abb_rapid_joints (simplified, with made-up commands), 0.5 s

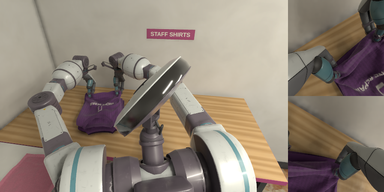R joints 131 0 -93 42 -90 91 -114, 923 107 895, -48 20 -85, 77 -38 -52, 3, tips 18 44 153, 25 68 154, 7 67 153. L joints 127 31 -83 50 85 -91 5, 932 303 890, -51 12 -85, -83 21 52, 3, tips 23 -46 153, 27 -70 154, 6 -69 154. Torso joints 277. Base. Camera -204 74 1573, 83 -12 -54, -15 -99 -2
T_ROB_R: MoveAbsJ [131.5,0.3,-92.6,41.7,-90.3,91.2,-113.6], v10, fine, tool0;
T_ROB_R: g_MoveTo 3.3;
T_ROB_R: Set_thumb [18.3,43.6,152.9];
T_ROB_R: Set_index [25.1,68.0,154.3];
T_ROB_R: Set_middle [6.6,66.5,153.3];
T_ROB_L: MoveAbsJ [127.0,31.3,-82.5,50.4,85.4,-90.8,4.9], v10, fine, tool0;
T_ROB_L: g_MoveTo 2.6;
T_ROB_L: Set_thumb [22.9,-46.2,152.7];
T_ROB_L: Set_index [27.3,-69.6,153.9];
T_ROB_L: Set_middle [6.2,-68.6,153.6];
Set_torso [277.0];
Set_base [0.0,0.0,0.0];

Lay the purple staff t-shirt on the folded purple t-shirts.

T_ROB_R: MoveAbsJ [130.4,-1.5,-92.2,36.9,-89.6,91.4,-116.1], v40, fine, tool0;
T_ROB_R: g_MoveTo 0.0;
T_ROB_R: Set_thumb [25.1,78.3,138.7];
T_ROB_R: Set_index [28.9,45.8,144.9];
T_ROB_R: Set_middle [6.5,57.9,149.4];
T_ROB_L: MoveAbsJ [126.6,28.8,-82.8,45.6,85.1,-91.6,2.8], v40, fine, tool0;
T_ROB_L: g_MoveTo 0.0;
T_ROB_L: Set_thumb [25.1,-78.4,138.6];
T_ROB_L: Set_index [28.9,-49.2,144.9];
T_ROB_L: Set_middle [6.7,-59.2,148.9];
Set_base [0.0,-0.1,0.0];
